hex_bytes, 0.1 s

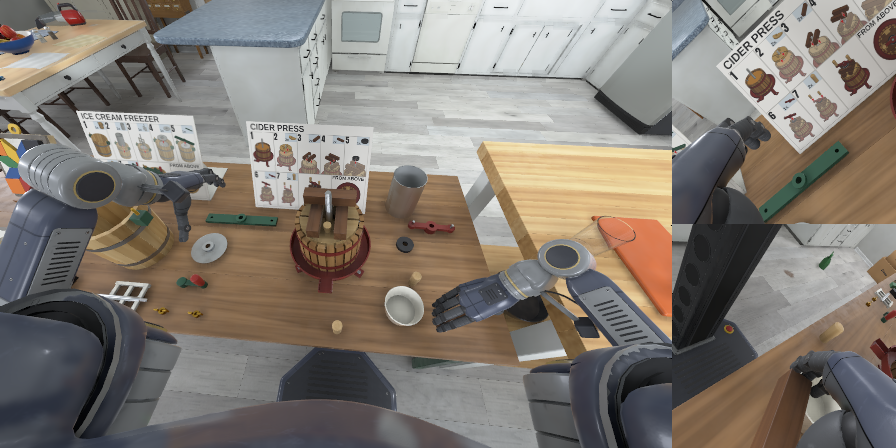R 308 570 131, 0 100 0, -95 0 -30, 96, tips 15 -24 117, 22 117 118, 4 116 120, -13 108 121, -28 106 101. L -301 406 326, 0 100 0, -18 0 -98, 96, tips 15 34 109, 21 -126 109, 4 -128 111, -13 -128 107, -30 -122 87. Base. Head 5 54. Camera 670, 0 81 58, 100 0 0

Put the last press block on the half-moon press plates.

7708A37378028048430008007F37F3800800800800800800800800800800800800800800800800800800000800800800800800800800800800800800800800800800800800800800800
